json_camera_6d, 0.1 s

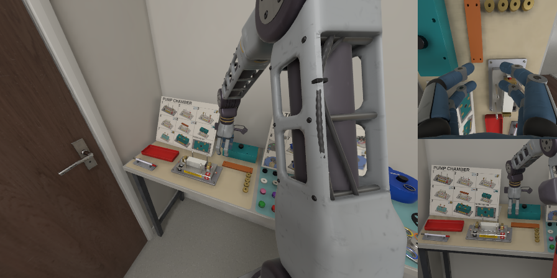R 77 52 683, 1 84 55, -37 51 -78, 42, tips 18 -29 146, 18 29 146, -18 28 147, -18 -29 147. Base. Head -18 33. Camera 541, 0 -84 -54
{"arm": {"position": [0.077, 0.052, 0.683], "rotation": [0.928, 0.200, -0.315, -0.373, 0.509, -0.775], "gripper": 0.042, "thumb": [0.018, -0.029, 0.146], "index": [0.018, 0.029, 0.146], "middle": [-0.018, 0.028, 0.147], "ring": [-0.018, -0.029, 0.147]}, "base": [0.000, 0.000, 0.000], "head": [-0.319, 0.574]}

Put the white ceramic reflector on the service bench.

{"arm": {"position": [0.017, 0.054, 0.679], "rotation": [0.928, 0.201, -0.313, -0.373, 0.507, -0.777], "gripper": 0.042, "thumb": [0.018, -0.029, 0.146], "index": [0.018, 0.029, 0.147], "middle": [-0.018, 0.029, 0.147], "ring": [-0.018, -0.029, 0.147]}, "base": [0.000, 0.000, 0.000], "head": [-0.316, 0.574]}
